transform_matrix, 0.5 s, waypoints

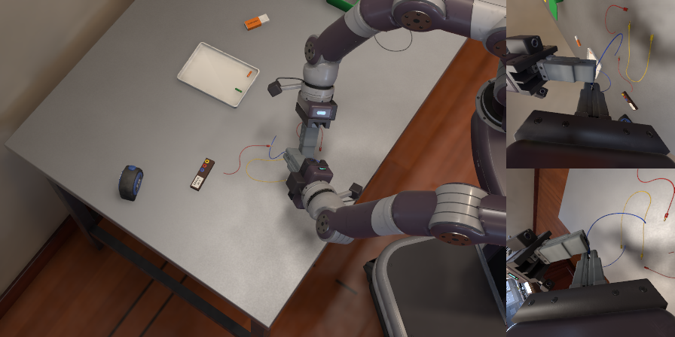R 456 -246 142, 29 60 -74, 2 -78 -63, 4. L 490 -238 153, 13 -90 -41, 46 42 -78, 4. Camera 726 368 1590, -9 -38 -92, -97 24 0
right matrix: 0.958 0.023 0.286 0.456 -0.162 -0.780 0.605 -0.246 0.237 -0.626 -0.743 0.142; gripper: 0.004
left matrix: -0.877 0.463 0.129 0.490 0.091 0.424 -0.901 -0.238 -0.472 -0.778 -0.414 0.153; gripper: 0.004

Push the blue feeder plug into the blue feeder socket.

right matrix: 0.958 0.010 0.285 0.453 -0.172 -0.776 0.606 -0.245 0.228 -0.630 -0.742 0.139; gripper: 0.000
left matrix: -0.878 0.463 0.122 0.488 0.098 0.424 -0.900 -0.237 -0.469 -0.778 -0.417 0.152; gripper: 0.000
